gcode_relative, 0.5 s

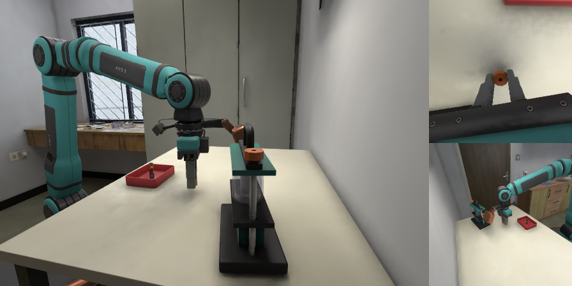R 709 -92 874, 0 -1 -100, -34 94 0, 25. Camera 961 -565 1090, -36 91 -22, 93 36 -2

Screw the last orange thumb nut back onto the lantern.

G91 G1 X25.2 Y-10.3 Z84.5 A0.1 B-0.2 C36.2 S14.8
